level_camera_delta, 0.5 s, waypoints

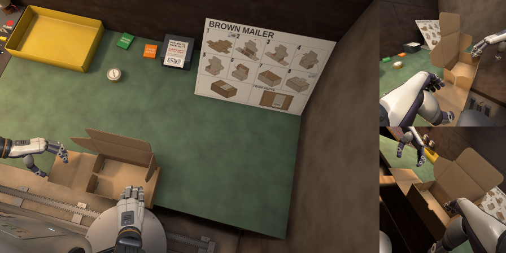R -176 890 37, -2 99 14, -16 -14 98, 96, tips 15 -12 123, 21 106 124, 4 106 125, -13 106 122, -28 104 102. L -436 893 172, 37 82 -44, -80 3 -60, 64, tips 15 -7 124, 21 -86 125, 4 -86 125, -13 -86 122, -28 -89 109. Base. Camera 1871, 1 94 33, 100 -1 0

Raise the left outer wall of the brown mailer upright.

R500500500t500500500i500500500m500500500r500499500l500500500 L484524463530543543501t500500500i500500500r500500500l500500500 B500500500
